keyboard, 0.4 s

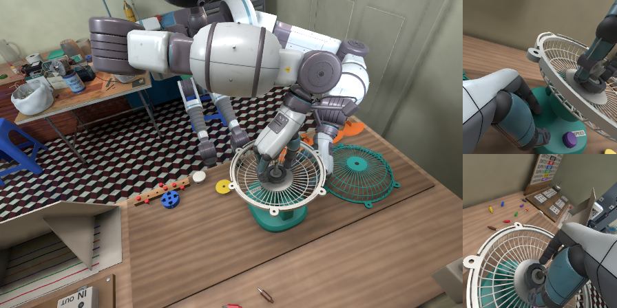R 52 477 368, 0 100 0, -87 0 -50, 34, tips 20 20 153, 21 94 155, 9 55 79. L 108 595 416, -78 60 -18, -33 -15 93, 18, tips 21 -31 153, 22 -85 155, 9 -54 93. Base. Camera 1454, -10 73 67, 99 13 0

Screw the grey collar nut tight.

R> w2 q43 z6 thumb 1 0 0 index 0 2 0 middle 0 -1 9 L> z8
